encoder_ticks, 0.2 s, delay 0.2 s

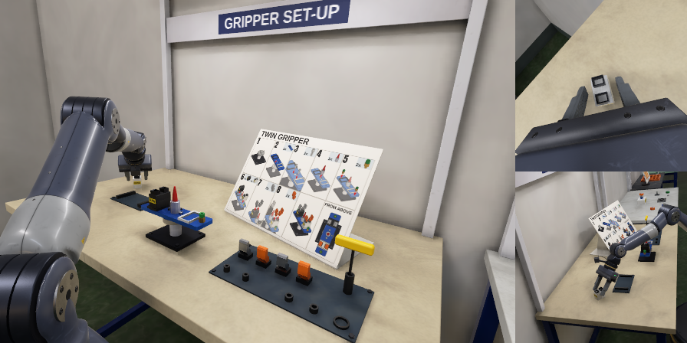R joints -43 61 41 12 37 -18, 611 544 41, 40 54 -74, 80 -60 0, 52. Torso joints 406. Base. Camera -42 -423 373, 82 51 -26, 54 -84 5
1564,2738,2515,2184,2473,1849,52,406,0,0,2048

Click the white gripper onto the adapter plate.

1564,2738,2513,2183,2476,1849,2,406,0,0,2048
